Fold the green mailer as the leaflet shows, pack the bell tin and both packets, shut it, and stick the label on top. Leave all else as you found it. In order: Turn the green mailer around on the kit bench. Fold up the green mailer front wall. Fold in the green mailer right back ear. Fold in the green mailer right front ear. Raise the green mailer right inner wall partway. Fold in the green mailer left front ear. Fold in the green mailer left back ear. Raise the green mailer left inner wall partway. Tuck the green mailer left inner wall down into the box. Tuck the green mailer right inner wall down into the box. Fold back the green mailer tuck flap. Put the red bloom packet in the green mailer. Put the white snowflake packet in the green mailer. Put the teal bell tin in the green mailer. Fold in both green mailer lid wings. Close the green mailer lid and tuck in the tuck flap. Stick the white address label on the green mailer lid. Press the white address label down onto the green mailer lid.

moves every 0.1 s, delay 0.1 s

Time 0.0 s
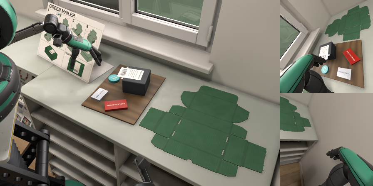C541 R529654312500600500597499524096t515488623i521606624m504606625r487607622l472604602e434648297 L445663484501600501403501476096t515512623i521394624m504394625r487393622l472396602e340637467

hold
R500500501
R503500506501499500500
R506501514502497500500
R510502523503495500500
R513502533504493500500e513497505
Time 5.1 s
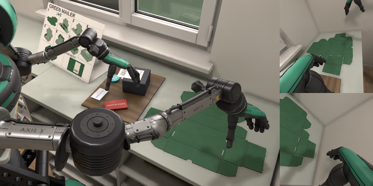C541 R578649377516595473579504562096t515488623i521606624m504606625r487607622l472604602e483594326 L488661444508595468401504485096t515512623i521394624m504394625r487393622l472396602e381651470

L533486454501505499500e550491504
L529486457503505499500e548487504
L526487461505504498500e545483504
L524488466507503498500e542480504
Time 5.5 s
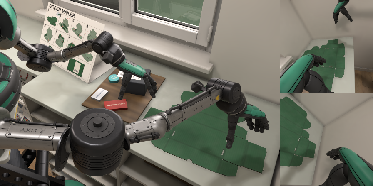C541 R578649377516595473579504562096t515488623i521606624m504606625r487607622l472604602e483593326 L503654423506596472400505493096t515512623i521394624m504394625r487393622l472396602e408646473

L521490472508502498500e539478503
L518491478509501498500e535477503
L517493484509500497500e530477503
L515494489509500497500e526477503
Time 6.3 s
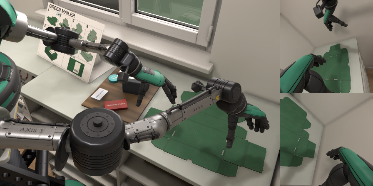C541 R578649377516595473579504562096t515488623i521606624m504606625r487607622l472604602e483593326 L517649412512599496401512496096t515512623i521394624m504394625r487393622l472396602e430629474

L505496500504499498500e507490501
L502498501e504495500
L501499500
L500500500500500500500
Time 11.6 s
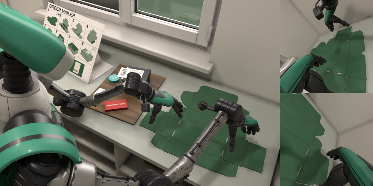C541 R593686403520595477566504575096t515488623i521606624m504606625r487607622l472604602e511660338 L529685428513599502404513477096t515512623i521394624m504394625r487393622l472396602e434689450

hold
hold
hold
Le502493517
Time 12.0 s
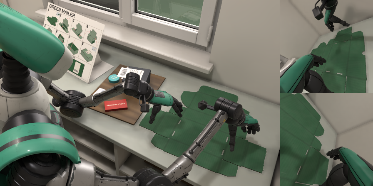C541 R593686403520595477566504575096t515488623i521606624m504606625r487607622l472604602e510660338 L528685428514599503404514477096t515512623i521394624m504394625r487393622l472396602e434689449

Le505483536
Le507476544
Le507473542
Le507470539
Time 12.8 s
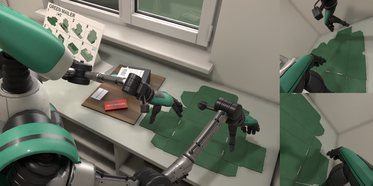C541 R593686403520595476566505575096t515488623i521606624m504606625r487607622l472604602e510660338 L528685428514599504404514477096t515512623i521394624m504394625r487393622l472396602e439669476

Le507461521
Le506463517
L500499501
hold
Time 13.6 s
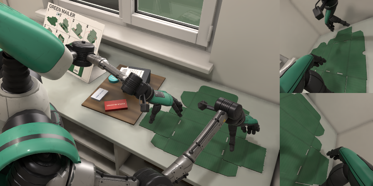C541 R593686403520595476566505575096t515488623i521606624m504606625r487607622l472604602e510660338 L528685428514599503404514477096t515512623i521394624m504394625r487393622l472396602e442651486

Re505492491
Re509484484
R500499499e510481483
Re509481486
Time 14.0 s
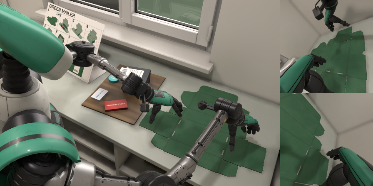C541 R593686403520595476566505575096t515488623i521606624m504606625r487607622l472604602e512656335 L528685428514599503404514478096t515512623i521394624m504394625r487393622l472396602e442651486

R500499500500500500500e508480488 L500500500
Re507479489
Re506479490
R499500500e506478492
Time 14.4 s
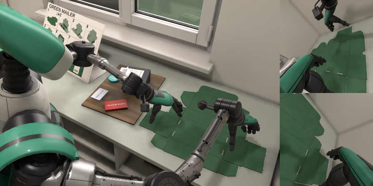C541 R593686403521595476566505575096t515488623i521606624m504606625r487607622l472604602e517646329 L528685428514599503404514478096t515512623i521394624m504394625r487393622l472396602e442651486

Re505478493
Re503482495
hold
hold
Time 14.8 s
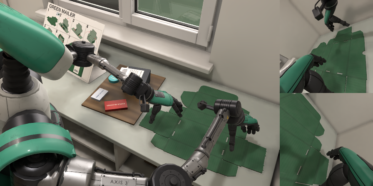C541 R593686403521595476566505575096t515488623i521606624m504606625r487607622l472604602e518639327 L528685428514599503404514478096t515512623i521394624m504394625r487393622l472396602e442651486

hold
hold
R508511506499503498500 L499516499
R516524513497506495500 L499532498
R519531517496507494500 L499536499
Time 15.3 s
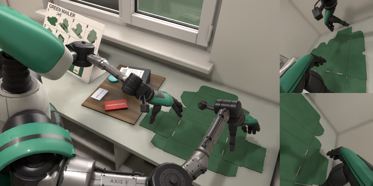C541 R595689404521594475568504573096t515488623i521606624m504606625r487607622l472604602e518640333 L528690428514599503404514478096t515512623i521394624m504394625r487393622l472396602e441654485

R518529516496506494500 L500528499
R514525512497505495500 L499520499
R509521508498503497500 L499513499
R505516505499502498500 L499507500
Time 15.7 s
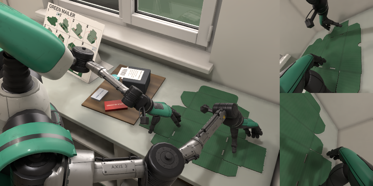C541 R602699410525592468574503567096t515488623i521606624m504606625r487607622l472604602e515643346 L528700427514599503404514478096t515512623i521394624m504394625r487393622l472396602e440658484

R501512502
R500507500
hold
hold
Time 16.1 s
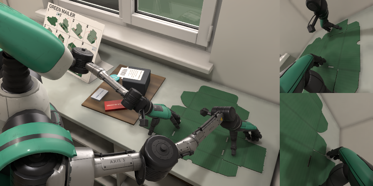C541 R603705411526591467575503566096t515488623i521606624m504606625r487607622l472604602e513644352 L528702427514599503404514478096t515512623i521394624m504394625r487393622l472396602e439658484

hold
R500501500 L500501500
L500502500
hold
R500501500
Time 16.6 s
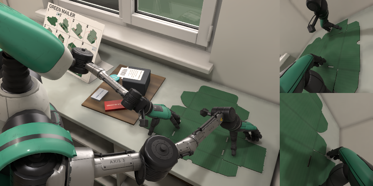C541 R603705411526591467575502566096t515488623i521606624m504606625r487607622l472604602e513644352 L528702427514599503404514478096t515512623i521394624m504394625r487393622l472396602e439658484

hold
hold
Ri501500500 L500501500
L500503500
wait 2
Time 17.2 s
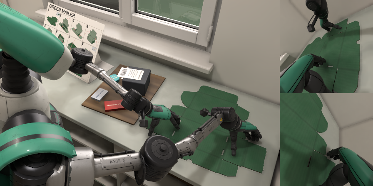C541 R603705411526591467575502566096t515488623i521606624m504606625r487607622l472604602e513644352 L528703427514599503404514478096t515512623i521394624m504394625r487393622l472396602e439659484

hold
hold
L501501500e502497501
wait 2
Ri502500500
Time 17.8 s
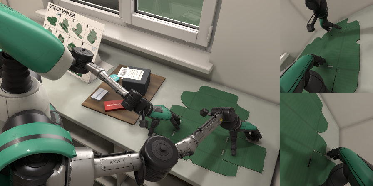C541 R603705411526591467575502566096t515488623i521606624m504606625r487607622l472604602e513645352 L528703427514599503404514478096t515513623i521394624m504394625r487393622l472396602e440658484

hold
R499501499
R496501498 L504501501
R492501497 L508500502500501500500
R494501492499502500500 L509500502500503500500
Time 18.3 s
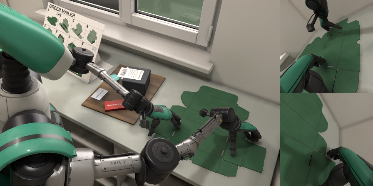C541 R601705410526591467575502566096t515488623i521608623m504606625r487607622l472604602e514645349 L530703428513599503403513478096t515514622i521394624m504394625r487393622l472396602e440658484

R497500486499506500500i501498501 L507500502500505499500t501497501
R498500482499508501500i500497501 L505500502500508499500
R496500480500509501500i500496501e504497485 L503500504500509500500
R494500479500510500500i499496501 L503500505500510500500
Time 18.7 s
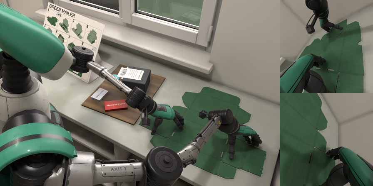C541 R600705405523591465581502559096t515488623i522607624m504606625r487607622l472604602e515646344 L532703428514599502402514487096t516513623i521394624m504394625r487393622l472396602e440657484

R493500478499511500500 L503500505500511499500t499498501
R490501478499512501500i499497501 L503500505500512499500
R488500477500513501500i500495501 L503500506500513500500t498498501
R485500477500514501500i500494502 L502501507500514500500
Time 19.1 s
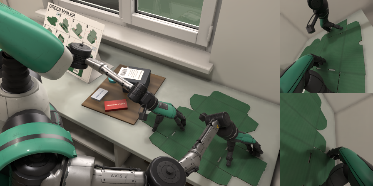C541 R596705394516591461590502543096t515488623i521605624m504606625r487607622l472604602e516645334 L533703431513599500401513506096t516512623i521394624m504394625r487393622l472396602e437654488

R483500478499515501500i500493502 L502501507499514500500
R481501479499515501500i500492502 L502500508499514500500
R479501480499514501500 L502500509500514499500t498498501
R476501482499514501500i500493502e500500486 L501500508500514499500
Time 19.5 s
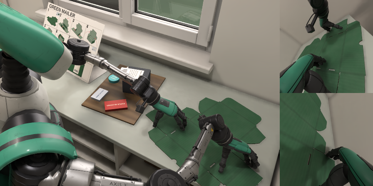C541 R589705386509591459597501525096t515488623i521601625m504606625r487607622l472604602e516646328 L534703433513599497404513524096t515512623i521394624m504394625r487393622l472396602e436651490

R475501483499514501500i500492502e500500488 L501500508499514500500e498489506
R474501485500514501500e499501490 L500501508499514500500e499489505
R473501487500514502500i501495501 L501500509500513499500
R473501489499513502500 L500500508500512499500
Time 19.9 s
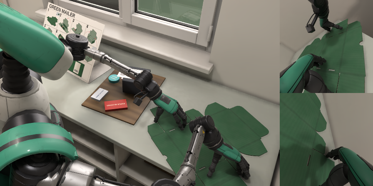C541 R578705379501591459600501504096t515488623i520598626m504606625r487607622l472604602e516646321 L534703437512599494411513543096t514512623i521394624m504394625r487393622l472396602e435647492

R474501492499512502500 L499500507499512499500
R475501494499510501500 L499500506499511500500t500497501
R476501495500509501500 L498501506500510500500
R477501497500508502500 L497501505500509500500t501498501
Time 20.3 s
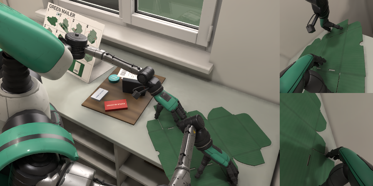C541 R566705374493591459599501486096t515488623i521598626m504606625r487607622l472604602e515648318 L533703440511599492420514559096t514512623i521394624m504394625r487393622l472396602e434646493

R480501499500507502500 L496501505500507500500
R487501501 L497501503
hold
hold
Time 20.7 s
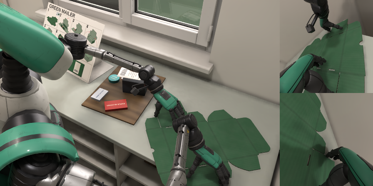C541 R560705374490591459598501480096t515488623i520598626m504606625r487607622l472604602e514650317 L532703441510599492424513564096t515512623i521394624m504394625r487393622l472396602e433646493

R499501501500500501500
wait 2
R499491501502497501500 L502489496501505500500t501499500
R498481501504495500500 L505480492502510500500
R498478500506494499500i501502500e500489483 L510484486503514499500t501500500
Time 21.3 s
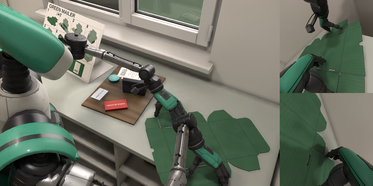C541 R560704374490591460598502481096t515488623i521596627m504606625r487607622l472604602e514649317 L532702441510599492426513566096t515511623i521394624m504394625r487393622l472396602e434646493

R496483500508493499500i500509498e498490481 L513496481503517500500t500501500e526499484
R494490501509492499500i500510497 L516502479504518500500
R493493502509492499500 L517503479504518500500
R492496502509491499500i500504499 L516504479504518500500
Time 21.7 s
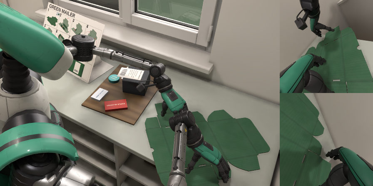C541 R558696375496595469600502491096t515488623i521602625m504606625r487607622l472604602e513646309 L538699434508599494443509582096t515511623i521394624m504394625r487393622l472396602e444645487

R493496502509491499500 L516503479504518500500
R493496501509491499500 L516503479504518500500
R492496501509491499500 L516504480504517499500
R492496501510492498500 L511509485503513499500
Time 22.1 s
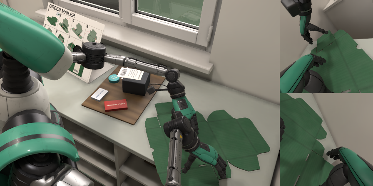C541 R556695376501598482600500504096t515488623i521606624m504606625r487607622l472604602e510645300 L545700425507600498467504594096t515512623i521394624m504394625r487393622l472396602e457646473

R493496502510492498500 L506514491502508500500
R492496502509491499500 L503517496
R493496502509491499500 L501515499
R496498501 L499514501
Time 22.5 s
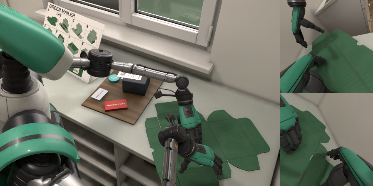C541 R552693377505600497598496519096t515488623i521606624m504606625r487607622l472604602e504643289 L548704420507600499481502598096t516513623i521394624m505395624r487393622l472396602e463647463

L500514501502500501500
Lm500498501
Lt500497501
Lm499497502
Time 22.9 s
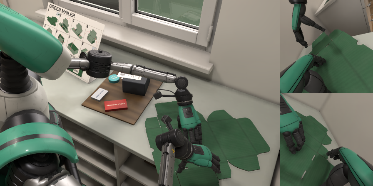C541 R551693378505600501598495521096t515488623i521606624m504606625r487607622l472604602e504643288 L548705420508600499481503598096t516514622i521394624m505395624r487393622l472396602e463647463

Lt499496501
R503501500 Lm499496502
R505502500 Lt499496501
Lt499495502
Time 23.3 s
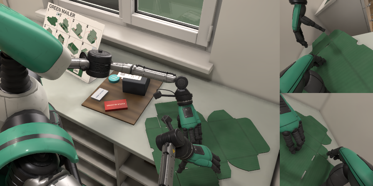C541 R551693377505600501598495521096t515488623i521606624m504606625r487607622l472604602e504643288 L548704420509600498481503598096t516514622i521394624m505395625r487393622l472396602e463647463

Lm498496501
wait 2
Lt499495501m498495501
Ri498500500m500490500r500497501
Ri496500500m500466493r500476499l501488505
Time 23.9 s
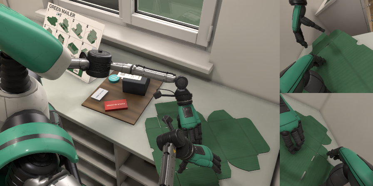C541 R551693377505600501598495521096t515488623i521606624m504606625r487607622l472604602e504643288 L548704420508600498481503598096t515513623i521394624m504395625r487393622l472396602e463647463

Ri495500500m501445471r501442481l504457504 L500514500t499494502
Ri496500500m502451457r502440455l507437481
Rm502473461r503461449l506449456 Lm498495500
Rm501492479r501489464l503477458
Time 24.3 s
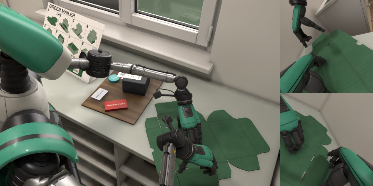C541 R551693377505600501598495521076t515488623i517605624m505552599r488551603l476561605e504643288 L548704421508600498481503598096t515513623i521394624m504394626r487393622l472396602e463647463

Rm500498493r501499486l500499475
Rm500499495r500500495l500501494
R499502501501500500500t500503501i499491502r500500498l501501496
R490505502501500498500t500509502i499485502
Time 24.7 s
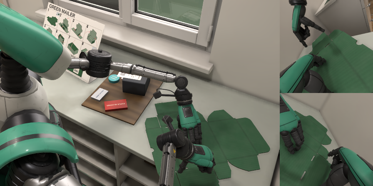C541 R551693378505600501598495521072t515488623i516605624m506544576r490540567l478539562e504643288 L548704421508600499481503598096t515512623i521394624m504394625r487393622l472396602e463647463

R481507504501501496500t500511501i500484497 Lm497495500
R477509504501501496500t500511500i500489493l500500499
R477509504501501496500t500509498i500490486
R477509504500501496500t500509493i501489486 Lm498495500
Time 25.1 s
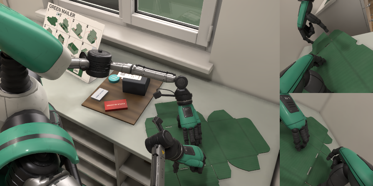C541 R544695379510599503597490520051t515499625i515587622m506543575r490540566l479539560e503644287 L548704421508600499481503598096t515512623i521394624m504394625r487393622l472396602e463647463

R477509505500501496500t500512485i500496492e501506504
R477509504501501496500t501511484i501497495
R478510504501501496500t500506493i500500499
R479513503501502495500t499505502i501492497m500500498r500501498l500500499
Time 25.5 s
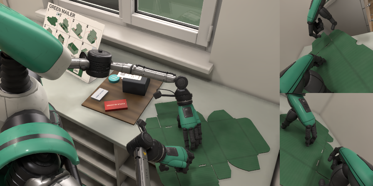C541 R534698380517599503597483518032t516513611i516579609m506543575r490540566l479539560e502647288 L548704421508600499481503598096t515512623i521394624m503392625r487393622l472396602e463647463

R481515503501502494500t500501499i500499500m500500499r500501500l501500500 Lm499497501
R482515503500501494500t500504497i500497499r500500499l500500499 Lm500498501
R485515503500501495500t500498497i500503501m500500501r500500501l500500501 Lm500499501
R494515502501501496500t500500497i500502500
